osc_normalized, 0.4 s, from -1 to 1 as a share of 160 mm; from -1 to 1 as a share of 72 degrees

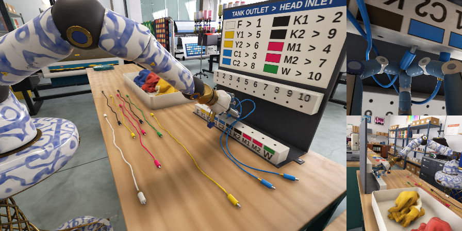R 802 -138 903, 85 7 -52, 7 97 24, 4, tips 0 -14 133, 10 6 131, -3 3 132. Base. Camera 297 -583 1190, 41 80 -44, 88 -47 -3

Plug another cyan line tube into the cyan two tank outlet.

[-0.038, 0.016, -0.009, -0.001, 0.057, 0.000, 1.00, 0.000, 0.000, 0.000, 0.000, 0.000, 0.000, 0.000, 0.000, 0.000, 0.000, 0.000, 0.000]
